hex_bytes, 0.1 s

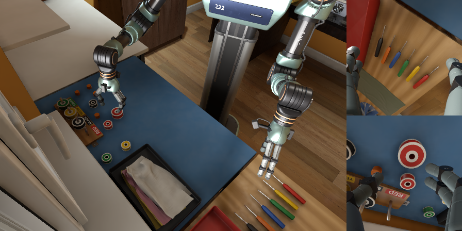R -228 765 674, -5 99 -15, 96 0 -29, 64, tips 0 -41 145, 12 40 146, -12 40 146. L 338 672 376, -15 92 -38, 33 40 85, 126, tips 0 75 145, 12 -74 147, -12 -74 147. Base. Camera 837, 4 77 63, 100 -5 0

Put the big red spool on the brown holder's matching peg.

8368338198027FA80F7DD800800800800800800800800800800800800800800800000800800800800800800800800800800800800
